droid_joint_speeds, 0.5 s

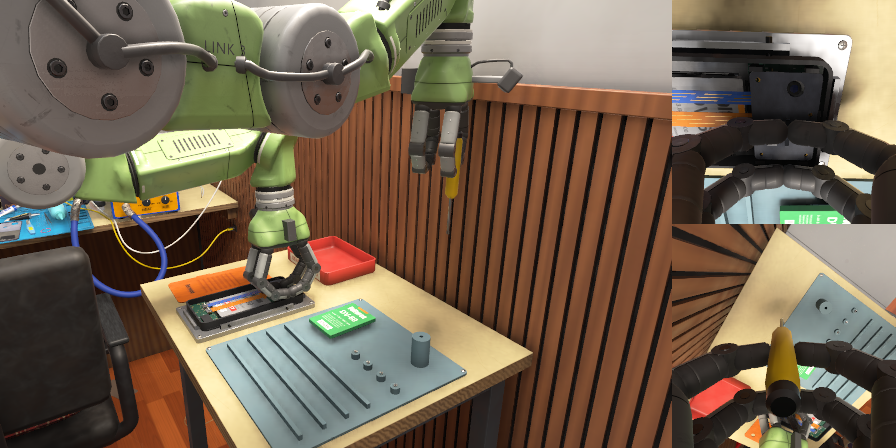R joints -12 36 37 46 105 164 -90, 627 -86 1062, 0 0 -100, -89 -46 0, 11, tips 19 -14 130, 18 13 131, -18 6 130, -18 -6 130. L joints -6 -4 50 50 147 117 -41, 518 123 838, -2 -12 -99, 99 -13 0, 0, tips 18 9 128, 18 -5 129, -18 -6 129, -18 6 129. Torso joints 769. Base. Camera 116 -478 1218, 61 72 -34, 76 -65 0

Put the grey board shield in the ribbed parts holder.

[0.00, 0.00, 0.00, 0.00, 0.00, 0.00, 0.00, 1.00, 0.000, 0.000, 0.000, 0.000, 0.000, 0.000, 0.000, 0.000, 0.000, 0.000, 0.000, 0.000, 0.00, -0.01, 0.02, 0.00, -0.02, 0.03, -0.02, 1.00, 0.000, -0.003, 0.000, 0.000, 0.004, -0.001, 0.000, 0.003, 0.000, 0.000, -0.003, 0.000, 0.000, 0.000, 0.000, 0.000]
